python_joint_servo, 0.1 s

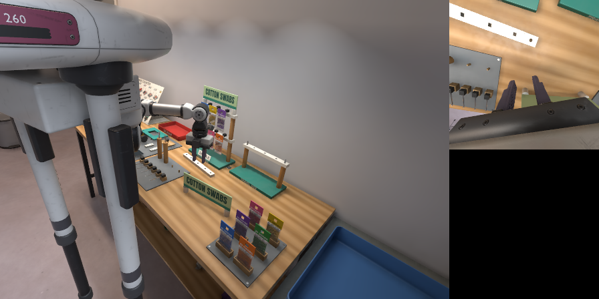R joints -60 86 91 128 94 91 102, 618 -28 902, 0 -2 -100, 18 -98 2, 34. Torso joints 661. Base. Camera -124 -494 1404, 81 37 -45, 46 -88 10
arm.servo_j([-1.055, 1.494, 1.581, 2.234, 1.632, 1.595, 1.783])
arm.gripper.move(0.034)
torso.move(0.661)
base.move(0.000, 0.000, 0.000)

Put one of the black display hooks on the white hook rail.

arm.servo_j([-1.208, 1.488, 1.649, 2.316, 1.682, 1.562, 2.023])
